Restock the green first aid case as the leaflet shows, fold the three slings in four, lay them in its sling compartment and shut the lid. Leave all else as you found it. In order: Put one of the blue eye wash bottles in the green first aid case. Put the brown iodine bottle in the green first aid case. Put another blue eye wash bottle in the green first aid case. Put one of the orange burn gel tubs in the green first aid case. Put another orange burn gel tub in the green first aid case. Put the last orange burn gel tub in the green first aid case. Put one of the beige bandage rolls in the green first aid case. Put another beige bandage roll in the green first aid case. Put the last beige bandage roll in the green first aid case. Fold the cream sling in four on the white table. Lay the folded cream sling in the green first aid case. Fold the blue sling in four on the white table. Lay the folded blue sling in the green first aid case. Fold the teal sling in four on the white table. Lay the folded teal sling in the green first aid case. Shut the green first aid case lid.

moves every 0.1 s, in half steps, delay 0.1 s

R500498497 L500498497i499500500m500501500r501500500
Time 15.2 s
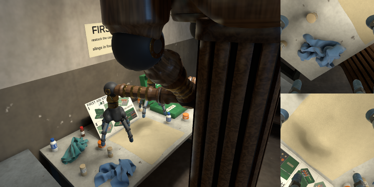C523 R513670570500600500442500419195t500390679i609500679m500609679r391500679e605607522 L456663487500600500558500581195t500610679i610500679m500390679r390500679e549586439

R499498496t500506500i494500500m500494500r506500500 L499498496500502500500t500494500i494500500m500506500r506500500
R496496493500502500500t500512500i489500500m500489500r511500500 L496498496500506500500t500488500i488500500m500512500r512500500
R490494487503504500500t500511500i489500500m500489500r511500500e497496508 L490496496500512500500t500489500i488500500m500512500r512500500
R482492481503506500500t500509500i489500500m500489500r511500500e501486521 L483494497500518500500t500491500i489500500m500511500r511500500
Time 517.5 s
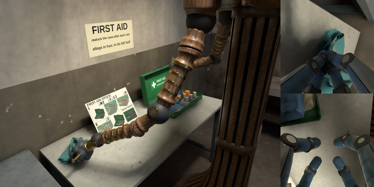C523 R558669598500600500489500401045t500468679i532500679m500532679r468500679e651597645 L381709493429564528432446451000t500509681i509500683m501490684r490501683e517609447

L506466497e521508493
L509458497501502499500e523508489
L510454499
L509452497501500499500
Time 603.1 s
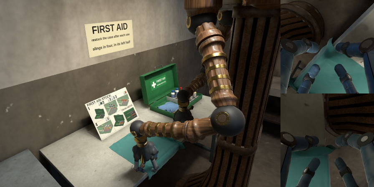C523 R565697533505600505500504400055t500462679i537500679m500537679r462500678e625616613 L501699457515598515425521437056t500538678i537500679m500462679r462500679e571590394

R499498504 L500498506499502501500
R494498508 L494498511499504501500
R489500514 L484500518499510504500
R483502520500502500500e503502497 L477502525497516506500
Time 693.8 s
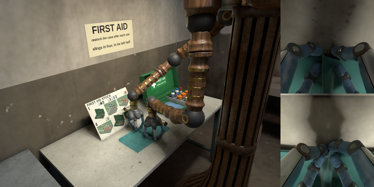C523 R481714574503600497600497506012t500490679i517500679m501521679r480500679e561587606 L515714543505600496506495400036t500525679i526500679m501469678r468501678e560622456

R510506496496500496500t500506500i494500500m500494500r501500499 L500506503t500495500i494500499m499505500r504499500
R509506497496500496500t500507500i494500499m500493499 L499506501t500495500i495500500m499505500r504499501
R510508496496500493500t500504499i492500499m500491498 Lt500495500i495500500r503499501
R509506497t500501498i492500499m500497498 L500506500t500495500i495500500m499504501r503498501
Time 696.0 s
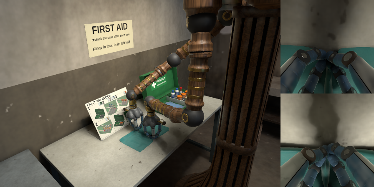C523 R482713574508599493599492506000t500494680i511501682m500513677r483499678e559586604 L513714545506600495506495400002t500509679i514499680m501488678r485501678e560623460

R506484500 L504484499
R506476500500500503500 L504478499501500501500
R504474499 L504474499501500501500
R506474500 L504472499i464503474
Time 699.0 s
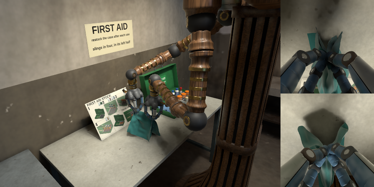C523 R483671573507600493600494505000t500494680i511501682m500513678r483500678e564574631 L514671544495600505504506400000t500508679i513497680m501489677r485501677e560620446

R515446513499508499500e507480527 L508448503501508504500
R524452521497512497500 L511454509503512503500
R531458528497516497500 L514458514503516503500
R535462533497518497500 L515462516503518503500
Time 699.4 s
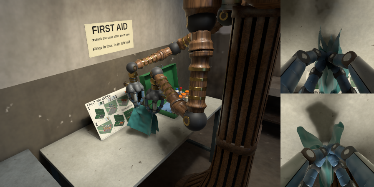C523 R486659576507599492600493499000t500494680i511501682m500513678r483500678e567571637 L515659545492599508498508400000t500508679i513497680m501489677r485501677e559620447

R538468538497520497500 L515468518501520501500
R539474543497522497500 L514474523500522503500
R541482547499522499500 L510482527500522503500
R541488550499524499500e553504537 L508486531500522503500
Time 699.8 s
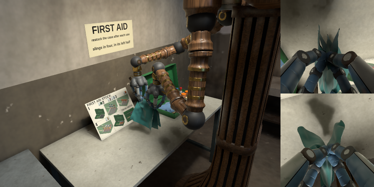C523 R493652584506599489598492484000t500494680i511501682m500513678r483500678e577571646 L518652549492599511482509402000t500508679i513497680m501489677r485501677e558621451

R541490550497524500500 L510490533499524501500
R541492550499524501500 L508492534499524501500
R542494548499524501500 L507492535500524503500
R542492548499524501500 L507492535499524504500
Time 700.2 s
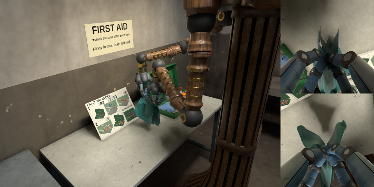C523 R502650596503599486594493466000t500494680i511501682m500513678r483500678e591573655 L519650557493599512465508407000t500508679i513497680m501488677r486501677e558623459

R542492548501524501500 L508492534499524504500
R542492548501524501500 L508492537500524503500
R542494546499524501500 L507494538500524503500
R541494544500524500500 L505494540500524503500
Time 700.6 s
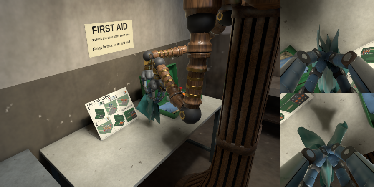C523 R509649605499599486587494451000t500494680i511501682m500513678r483500678e607576660 L520649564492599512450507414000t500508679i512497679m501488677r486500677e559624469

R541496544501522501500 L505494540500522503500
R539496543501520501500 L505496540500522503500
R539496543501522499500 L507496541500522503500
R539496543501522499500 L505496542500520503500
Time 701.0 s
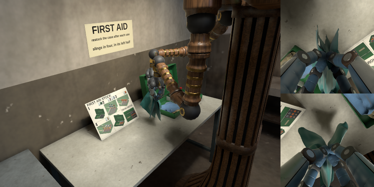C523 R518648616494599486577495436000t500494680i511501682m500513678r483500678e621578662 L521648574493599513435505424000t500508679i512497679m501488677r486500677e561624479

R538498541501520501500 L507498544500520503500
R538498541503520500500 L507496544499520501500
R538496541503522500500 L507496544499522501500
R538496538503522500500 L507496544501522501500
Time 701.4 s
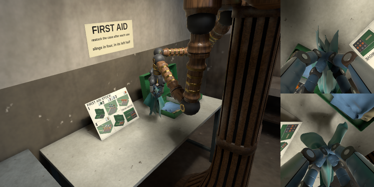C523 R526647627492599488565496424000t500494680i511502682m500513678r483500678e634579663 L523648584494599513423503436001t500508679i512497679m501488677r486500677e564623490

R538498538503520500500 L507496544501520501500
R537496537503520500500 L507496547500520503500e517488554
R537496537503522500500 L507498547500520503500
R535498538503520500500 L508498548500520503500
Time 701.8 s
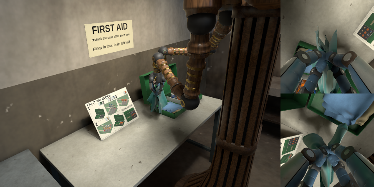C523 R536647638489599492550498413000t500494680i511502682m500513678r483500678e646580662 L524647596495599513413502451000t500508679i512497679m501488677r486500677e566621501

R532498538501518499500 L507498550500518503500
R529498538501516499500 L505498551501516501500
R527500541501516499500 L505500551501516501500
R525500543500516500500 L507500552501514501500
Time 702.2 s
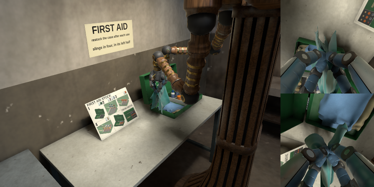C523 R543647647488599495537499407000t500494680i511502682m500513678r483500678e654580661 L525647608496599513407501464000t500508679i512497679m501488677r486501677e568618512

R525500543501514501500 L507500552500514500500
R527500544503514500500 L508498554500514500500
R527500541501514499500 L507498552501514501500e508476551
R525500543501514499500 L507500552501514501500
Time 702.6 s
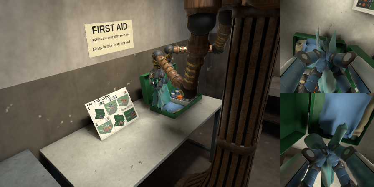C523 R548647658487599496526500403000t500494680i511502682m500513678r483500678e661579660 L526647621498599512403501475000t500508679i512497679m501488677r486501677e569614523

R525498543501514499500 L508500554501514501500
R525500543501514499500 L507500552501512501500
R521502544501512499500 L508500554501512501500
R518502544501510499500 L508500554501510501500
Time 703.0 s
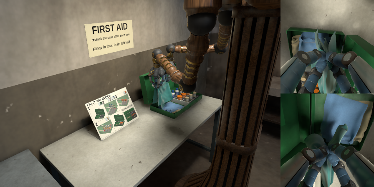C523 R554648668488599498515500401000t500494680i511502682m500513678r484500678e666578659 L528648634499599512401500486000t500508679i512496679m501488677r486501677e569608533

R518502547501510499500 L508502554500508500500
R515502547501508499500 L508504554499506501500
R512502544501506499500 L508502548499504501500
R510502535501504499500 L508500540500504500500
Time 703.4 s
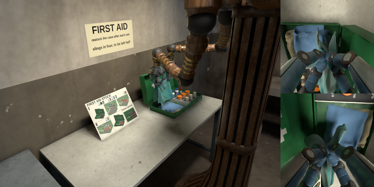C523 R557649679489599499508500400000t500494680i511502682m500513678r484500678e667577660 L529649647499599511400500492000t500508679i512496679m501488677r486501677e568601544

R508500523501502499500 L504500527e500472531
R506498511501502499500 L503498514503502500500
R503498503 L504498504
hold
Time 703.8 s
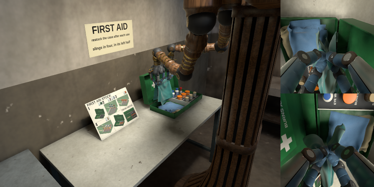C523 R559650686490600499506500400000t500494680i511502682m500513678r484500678e667575661 L530650654500599510400500495000t500508679i512496679m501488677r486501677e567596550

hold
hold
L500498497500500500500
hold
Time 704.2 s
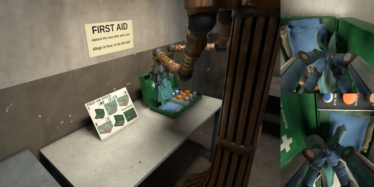C523 R559650686490600500506500400000t500494680i511502682m500513678r484500678e667575661 L530650655499599511400500495000t500508679i512496679m501488677r486501677e567596550

R499496496
hold
hold
L501498496
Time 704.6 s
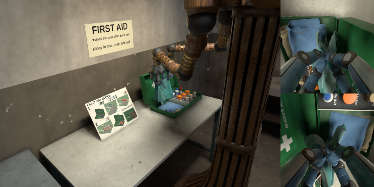C523 R559650686490600500506500400000t500494680i511502682m500513678r484500678e667575661 L530650655499599510400500495000t500508679i512496679m501488677r486501677e567596550

hold
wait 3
Rt500501498
Rt500493501
Rt500493501
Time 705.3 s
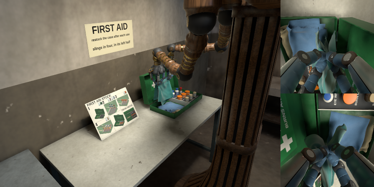C523 R559650686490600500506500400000t500494680i511501682m500512677r484500678e667575661 L530650655500599510400500495000t500508679i512496679m501488677r486501677e567596550

Rt500492501
Rt500492500i462503471
Rt500492500
Rt500492500
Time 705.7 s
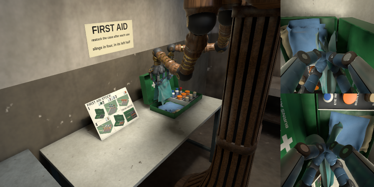C523 R559650686490600500506500400002t500483681i509495680m501505674r486493677e667575661 L530650655500599510400500495000t500508679i512496679m501488677r486501677e567596550

Rt500492499
Rt500492499
Rt500491499
Rt500491499
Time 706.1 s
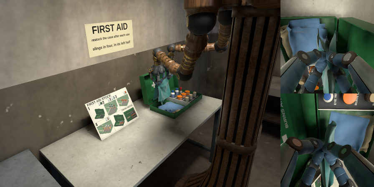C523 R559650686490600500506500400011t500473680i506492679m501503673r487491676e667575661 L530650655500599510400500495000t500508679i512496679m501488677r486501677e567596550

Rt500491499
Rt500490499
Rt500491499
Rt500494500
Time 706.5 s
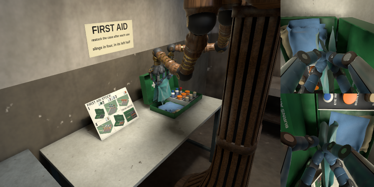C523 R559650686490600500506500400022t500461679i506492679m501503673r487491676e667575661 L530650655500599510400500495000t500508679i512496679m501488677r486501677e567596550

hold
hold
hold
hold
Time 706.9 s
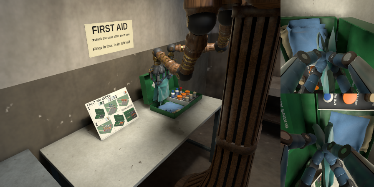C523 R559650686490600500506500400028t500455679i506492679m501503673r487491676e667575661 L530650655500599510400500495000t500508679i512496679m501488677r486501677e567596550

hold
hold
hold
hold
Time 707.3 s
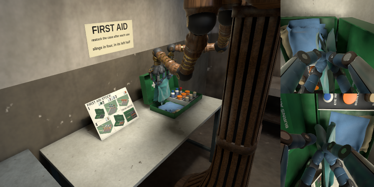C523 R559650686490600500506500400028t500455679i506492679m501503673r487491676e667575661 L530650655500599510400500495000t500508679i512496679m501488677r486501677e567596550

hold
hold
hold
hold
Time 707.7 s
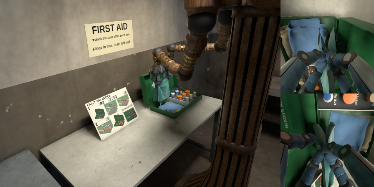C523 R559650686490600500506500400028t500455679i506492679m501503673r487491676e667575661 L530650655500599510400500495000t500508679i512496679m501488677r486501677e567596550

hold
hold
hold
hold
